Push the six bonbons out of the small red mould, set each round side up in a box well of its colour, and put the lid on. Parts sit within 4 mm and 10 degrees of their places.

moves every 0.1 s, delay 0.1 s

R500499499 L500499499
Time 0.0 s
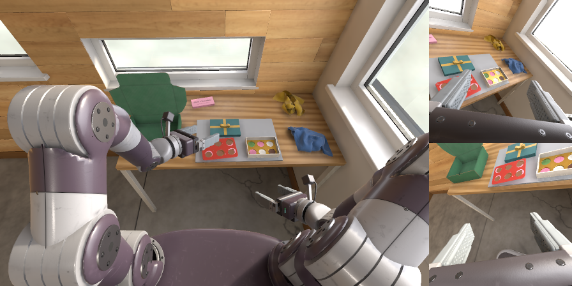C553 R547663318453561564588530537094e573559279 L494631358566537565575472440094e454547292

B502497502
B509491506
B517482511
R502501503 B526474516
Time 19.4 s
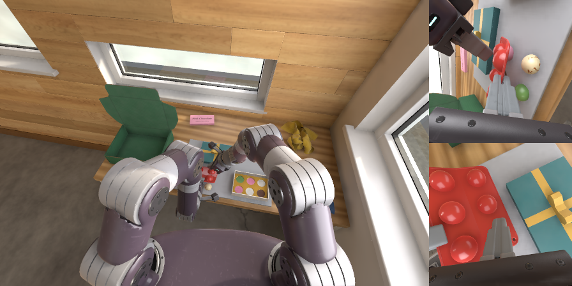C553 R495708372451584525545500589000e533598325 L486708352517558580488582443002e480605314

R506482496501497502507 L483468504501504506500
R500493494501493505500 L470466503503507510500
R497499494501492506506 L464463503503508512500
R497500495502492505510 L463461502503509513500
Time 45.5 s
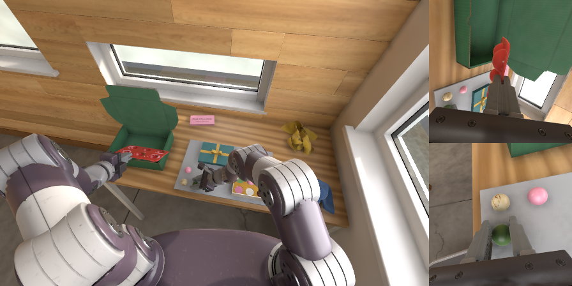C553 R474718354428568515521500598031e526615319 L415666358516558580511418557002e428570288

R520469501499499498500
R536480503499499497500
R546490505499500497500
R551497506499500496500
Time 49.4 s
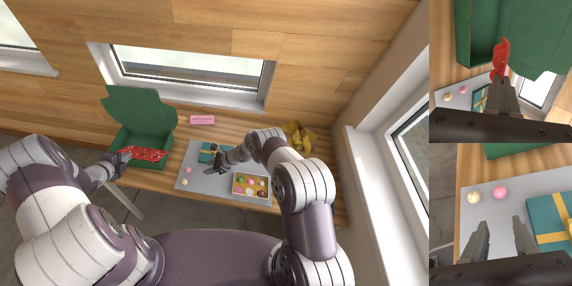C553 R484708369431571514520500598040e532609326 L415665358516558580511418557002e428570288

R450500511501501504500
R454500510502500504500
R471499506
R492499502
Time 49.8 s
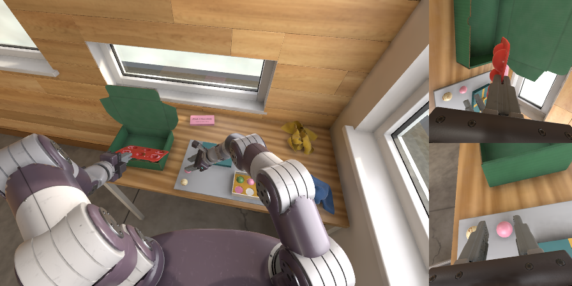C553 R464709374428567514520500598043e522616325 L415666358516558580511418557002e428570288

hold
hold
hold
R500499499
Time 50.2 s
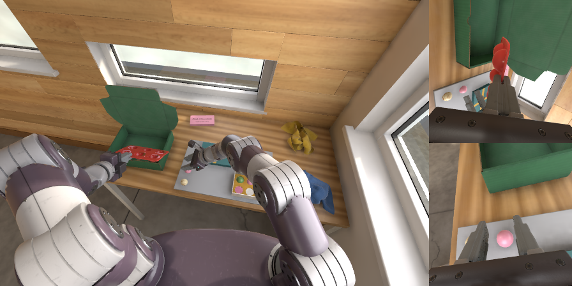C553 R463709374427567515520500598043e522616325 L415665358516558580511418557002e428570288

R500506499
R500518499
R501525498
R501522499
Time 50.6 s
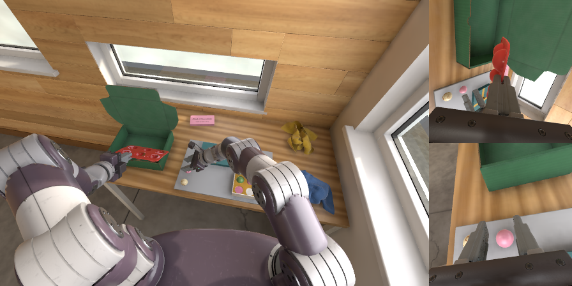C553 R463714374427567515520500598043e522623325 L415665358516558580511418557002e428570288

R501516499
R501508499
R501502499500501501485
R501501499
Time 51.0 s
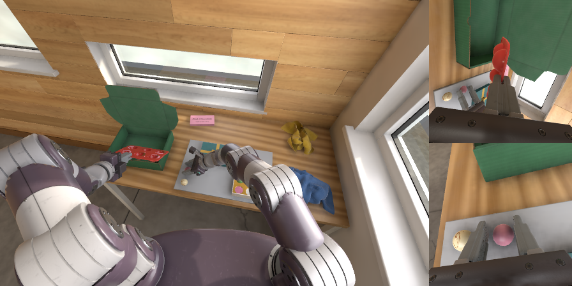C553 R463720374427567515520500598041e522628325 L415666358516558580511418557002e428570288

R501501499500500500500
hold
hold
hold
hold
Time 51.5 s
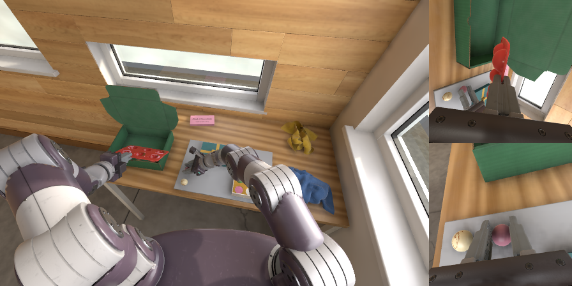C553 R463720375427566515520500598031e522628325 L415666358516558580511418557002e428570288

R502482498
R506465497
R520466491500500498500
R535480483499499497500
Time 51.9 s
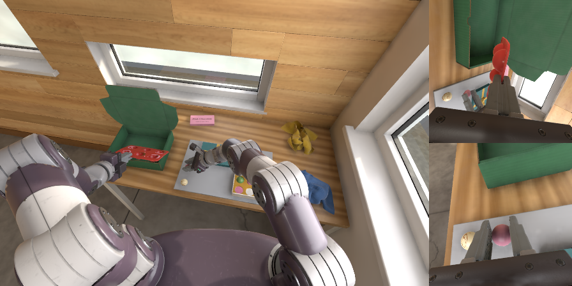C553 R469709372428568516521499598031e524616325 L416666358516558580511418556002e428570288

R545490479499499497500
R548497478498500496500
R549499478498500496500
R549500478499499496500
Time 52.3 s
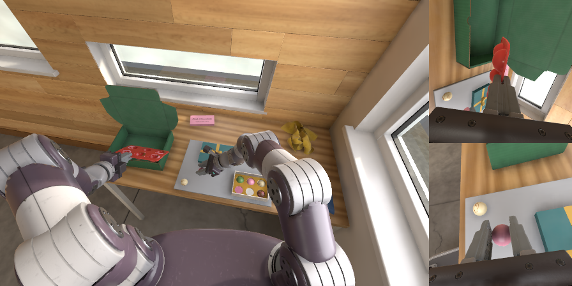C553 R487708364432571515521500598031e534606323 L415665358516558580511418557002e427570288

R549500477499499496500
R549500477498500496500
R549500477498500495500
R550500477499499495500
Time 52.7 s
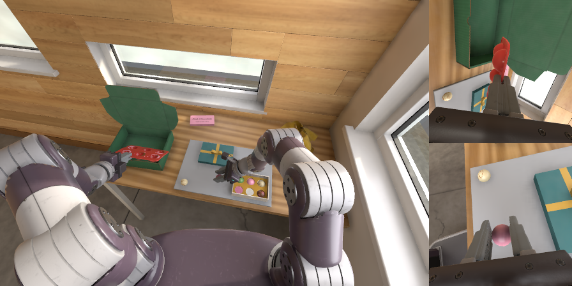C553 R508709355436576513521500598031e547601321 L415665358516558580511418556002e427570288

R549500478499499496500
R545500480499500496500
R528500487
R510499494
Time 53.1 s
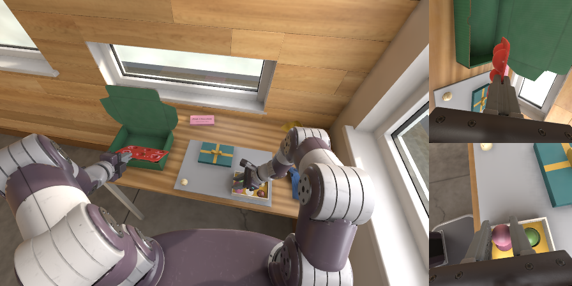C553 R525709347440579513521500598031e558598318 L415665358516558580512418557002e427570288

hold
hold
R501507500
R501514500
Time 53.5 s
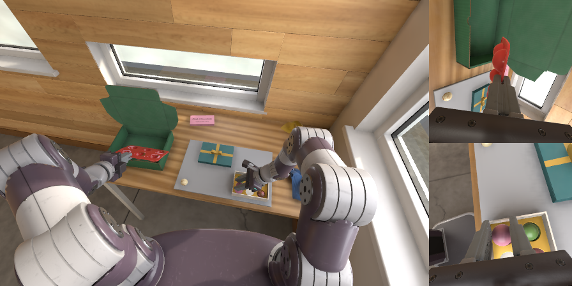C553 R526711347440579512520500598031e558599319 L415665358516558580511418557002e427570288

R501517500e501515509 Le500500499
R501517499
R501512499
R500507499500500500503
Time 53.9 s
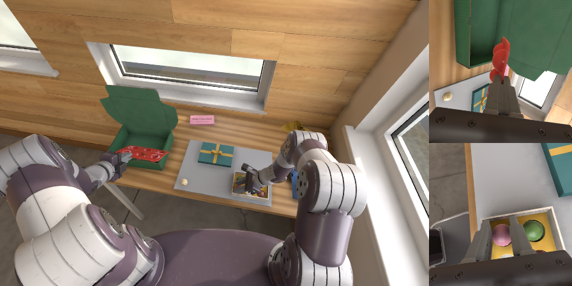C553 R526717347440579512520500598031e559605321 L415666358516558580511418557002e427570288

R500503499
hold
R501500499
hold
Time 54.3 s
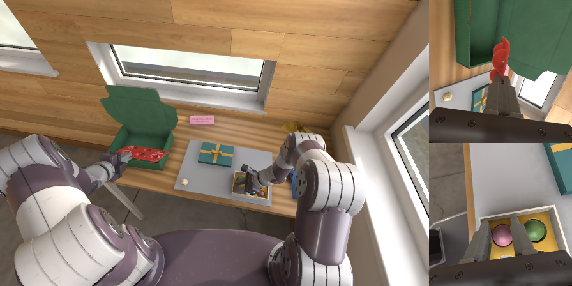C553 R526718347440579512520500598034e559606322 L415665358516558580511418557002e427570288

hold
hold
R500484500
R497471500
R483473502500500501500
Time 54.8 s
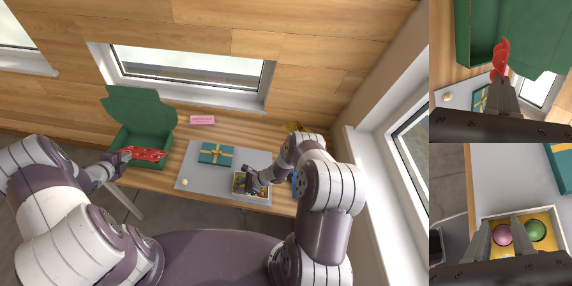C553 R525712347440579512520500598034e558600320 L415666358516558580512418557002e427570288

R466482504501500503503
R455491506501500503500
R450498507501500504500
R448500507501500504500
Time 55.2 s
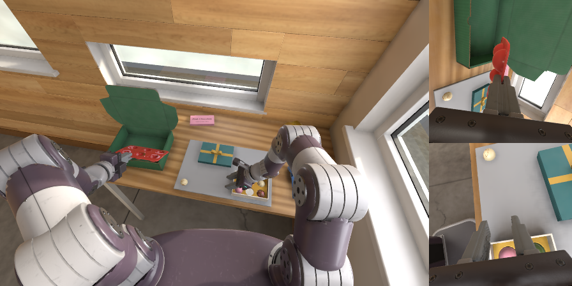C553 R507708350437577513520500598037e546598320 L415666358516558580511418557002e428570288

R449500506501500504503
R449500507501500505500
R449500507501500505500
R449500507501500504500
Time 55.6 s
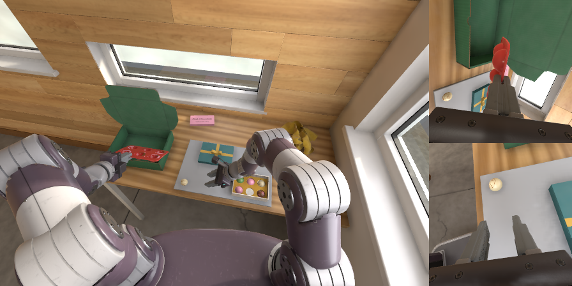C553 R487708353433573513520501598040e531603320 L415666358516558580511418557002e428570288

R449500507501500504503
R449500508501501505500
R452500507502501504500
R471499504501500503500
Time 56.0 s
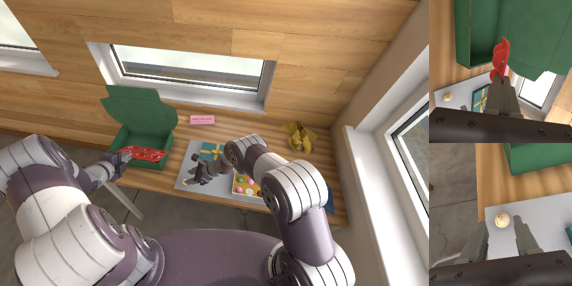C553 R464709357429569514520501598043e519609318 L415666358516558580511418557002e428570288

R491498501
hold
hold
R501500499501500500500
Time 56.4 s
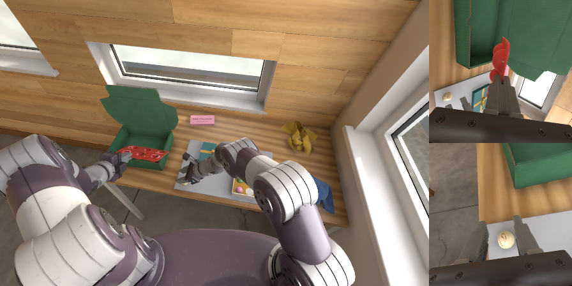C553 R459709357428568514520501598043e518610318 L415665358516558580511418557002e428570288

hold
R501506499
R502518499
R502524499
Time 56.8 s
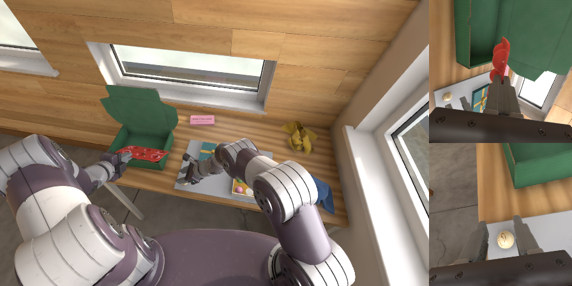C553 R459713357428568515520500598043e518614319 L415666358516558580511418557002e428570288

R502523499
R501516500
R501508499
R501502499500500500485
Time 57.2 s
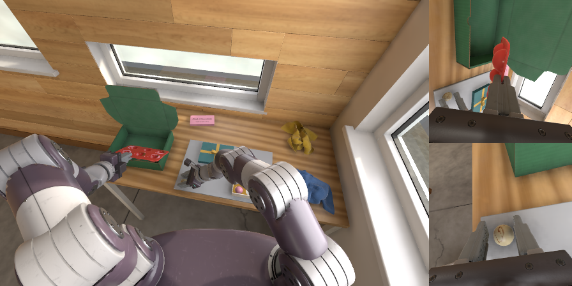C553 R459720357428568515520500598043e518621319 L415666358516558580511418557002e428570288

R501500499
R501500499
hold
hold
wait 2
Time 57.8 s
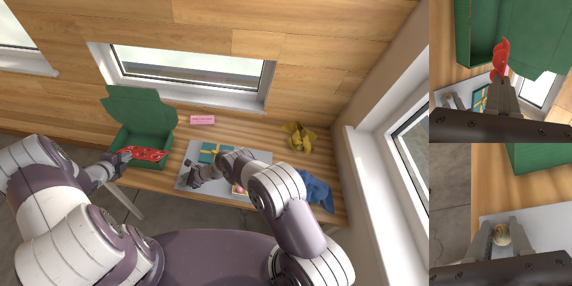C553 R459721358428568515520500598031e518621319 L415666358516558580511418557002e428570288

R502481499
R507465498
R522468495500500499500
R538481492499500498500
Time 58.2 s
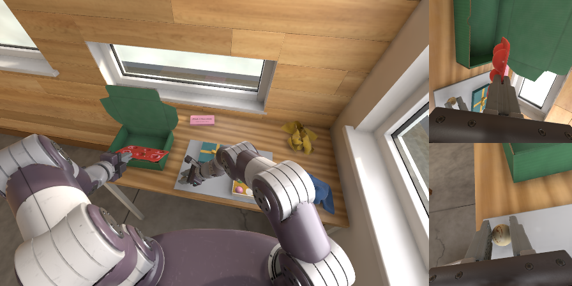C553 R464711357429568515521500598031e521610318 L416666358516558580511418556002e428570288

R548490492499500497500
R551497491499499497500
R552500490499499497500
R553500490499500497500
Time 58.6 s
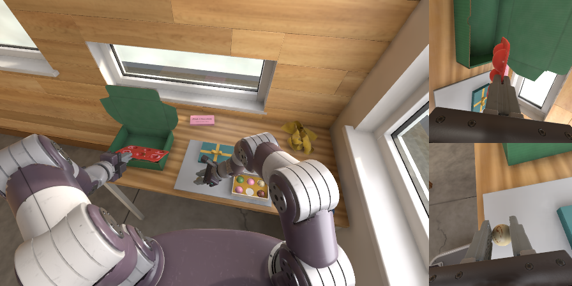C553 R485708353431571514520500598031e533603319 L415666358516558580511418557002e428570288

R553500490499500496500
R553500490499500496500
R553500491499500497500
R553500491499500497500
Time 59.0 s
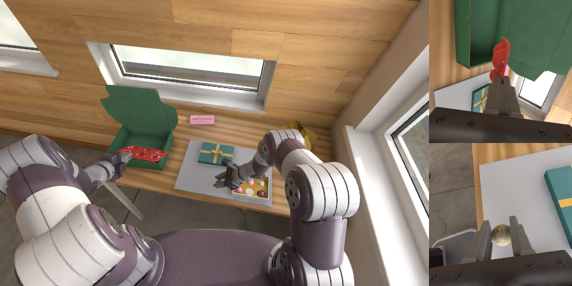C553 R508709350435575514521500598031e547600320 L415666358516558580511418556002e428570288

R552500490499499496500
R552500490499499496500
R553500491499500496500
R549500491499500497500
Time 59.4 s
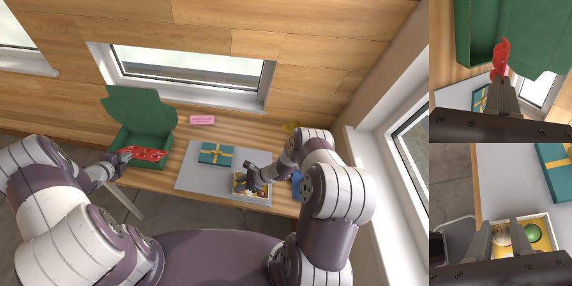C553 R531709346439578513521500598031e563598318 L415665358516558580511418557002e427570288

R531500494
R511500498
hold
R500499499500500499500
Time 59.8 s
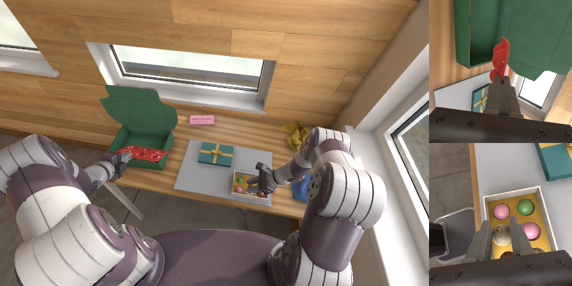C553 R539709344440579512520500598031e568598317 L415666358516558580511418557002e427570288

hold
hold
R500506500
R500513500
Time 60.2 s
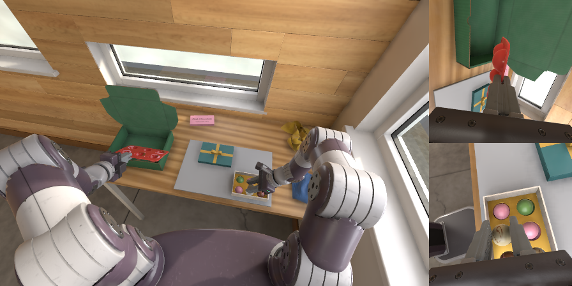C553 R539710345440579512520501598031e568599318 L415665358516558580512418557002e427570288

R500516500
R501516500
R501512499
R500507499501500500510
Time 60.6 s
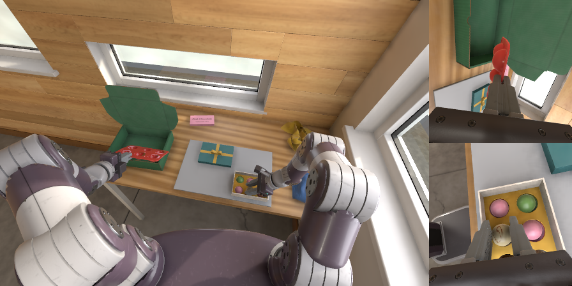C553 R539717345440579512520501598031e568605319 L415665358516558580512418557002e427570288

R500503499500500500503
hold
hold
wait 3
R500484499 L521502495
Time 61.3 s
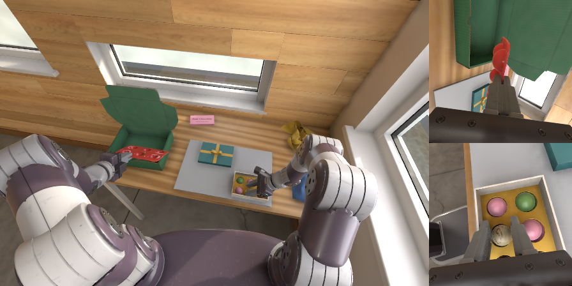C553 R539718345440579512520501598034e568606319 L415665358516558580512418557002e427570288

R499470501 L542506492
R494467508501500501500 L550507490
R486471518501500502503 L550507490
R478483530500500503500 L548510491
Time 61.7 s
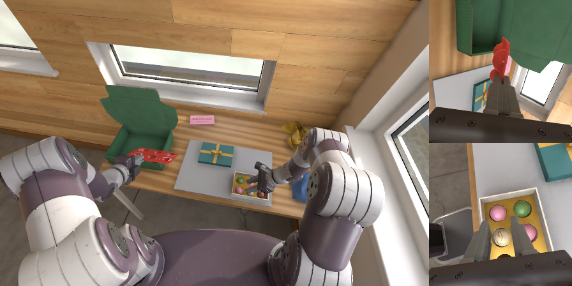C553 R537707348440579513521500598034e565595319 L432668355515558580512418557002e438571287

R471495539500500504500 L548513492
R469500542501500504500 L546518492500499499500
R469500542502500505500 L543523493499498499500
R469500542502500505500 L539529493499498500500
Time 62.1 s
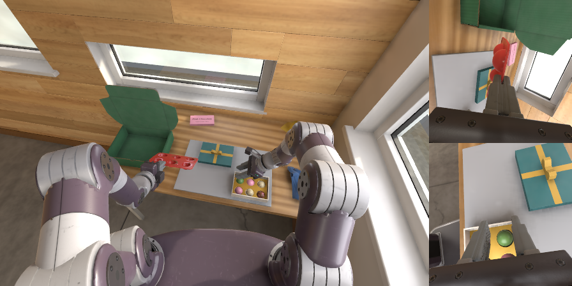C553 R524704365435575513520501598037e557601326 L453675351514558580510419557002e449576289

R469500543501500505503 L536533493498497500500
R469500543501500504500 L533536494498496500500
R469500543502501504500 L533537494498496500500
R470500542502501505500 L529536494499497500500e546535539
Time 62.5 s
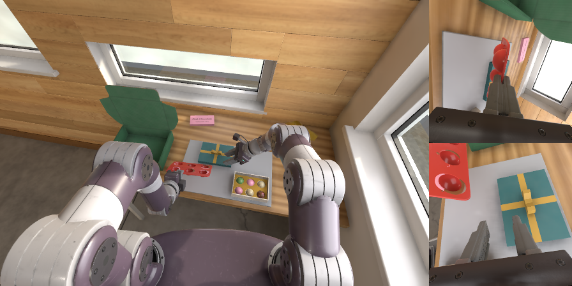C553 R510704383431571513519501598040e549612332 L468691349509560579508420560002e464589299

R472500539502501505500 L524534494499498500500
R482500525 L515532496499499500500
R494499508 L506524496500499499500
L501520494
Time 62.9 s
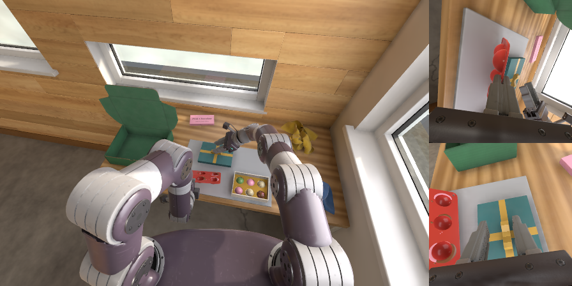C553 R500704396427567514519501598040e545622333 L476705347507562578506421561001e476602307

L500519495
L500513498
hold
L500500500499500500500
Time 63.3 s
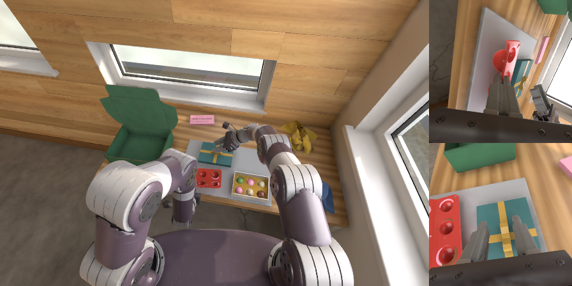C553 R500704397427567514520500598040e545623334 L477711346507561579505421561001e477608308

hold
hold
R499510499 L500500499499500501511
R498520499500499500500 L500501499499500501517
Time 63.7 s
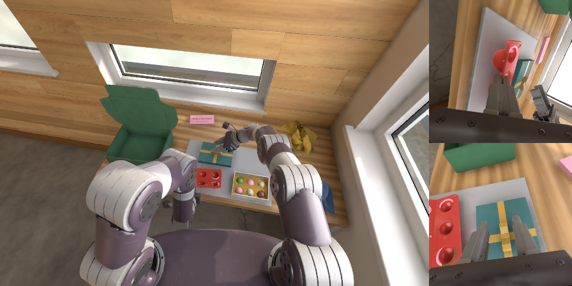C553 R500705397427567515520500598040e545625334 L477711346507561579505421561001e477607308

R499519499 L500505499500500500500
R500513499 L500509499500500500505
R500509499 L499511498500500500500
R500506500501501500472 L500510497
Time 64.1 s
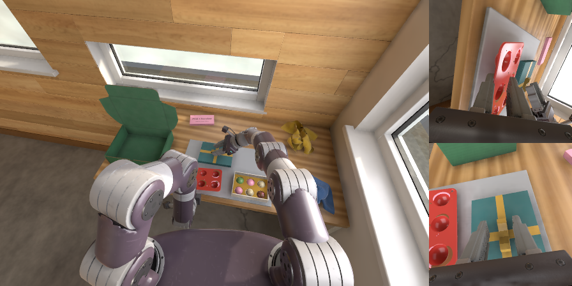C553 R500713397427567513519501598040e545633333 L477715346506562578506421562023e477611308

R500503499 L500505498
R500500499500500500500 L500501499
hold
hold
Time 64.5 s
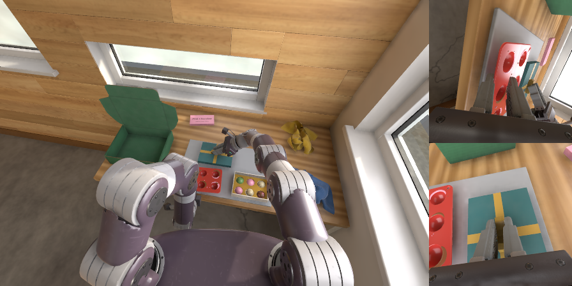C553 R500714397427567514519500598015e545635333 L477717345507562578505421562023e477613308

hold
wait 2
R500485498 L498490490
R503471496500501500500 L495480483
R514469488 L486470489
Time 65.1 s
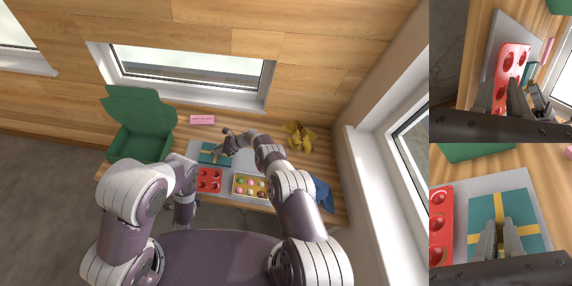C553 R500710397427567515520500598015e546627333 L476714342507562578506422562023e478609306

R526478477 L476462500500500500508
R534489471 L470462509
R538497468 L467464514501500500508
R540500467 L465465515
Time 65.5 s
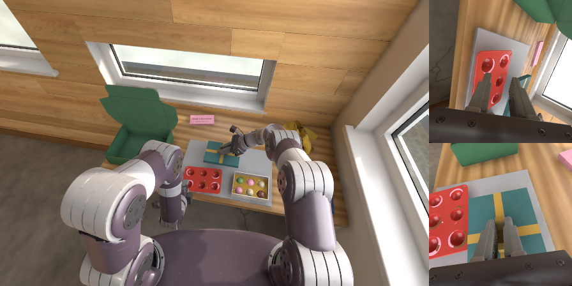C553 R512703387427567516521500598015e554612331 L466699344507562578505422562040e461593309

R541500466 L467468514
R542499465 L479479508
R541500466 L493492502
R541500466
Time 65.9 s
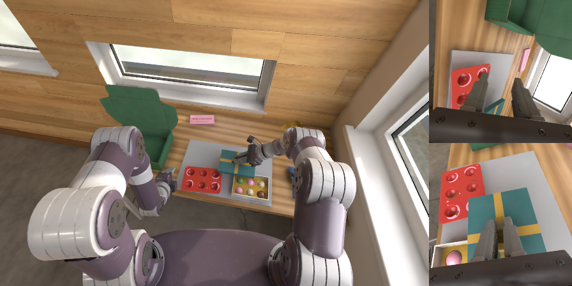C553 R533703371427567516521500598015e567607326 L455688349507562578506421562040e450584308

R541500467
R540501467
R537501469
R523499480
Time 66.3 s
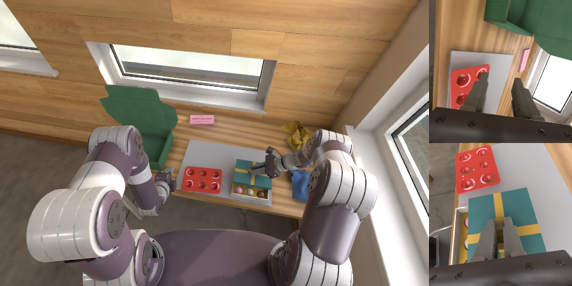C553 R548704359427567516521500598015e579604319 L455688349507562578506421561040e450584308

R508499492
hold
hold
hold
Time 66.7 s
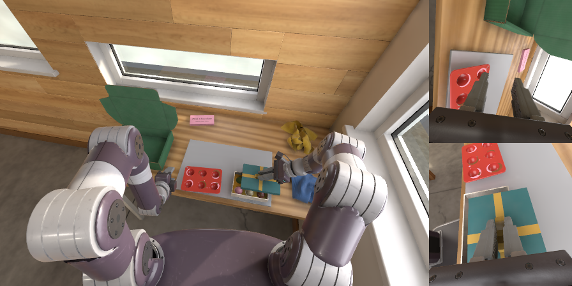C553 R552704356427567515520500598015e580604318 L455688349507562578506421561040e450584308

hold
R488499493
R477498488
R472497487
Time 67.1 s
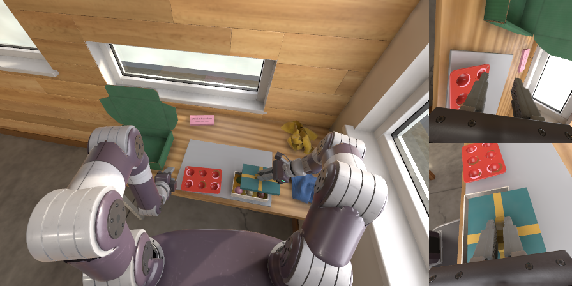C553 R547704353428567515520500598015e577603318 L455688349507562579506421561040e450584308

R474498487500500501500
R484501491
R495505497e499504505
R500508499
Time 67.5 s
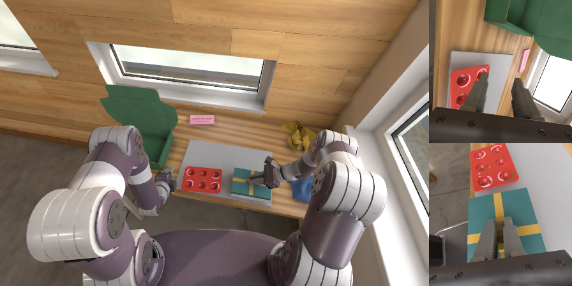C553 R540705350427567515520500598015e574602319 L455688349507562579505421561040e451584308

R500509499
R500505499
hold
hold
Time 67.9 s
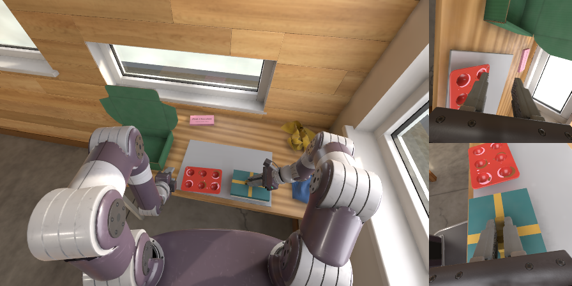C553 R540708350427567515520500598015e574605319 L455689349507562579506421561040e450584308

R500503499
R500507499
R500506500
R500503500500500500516
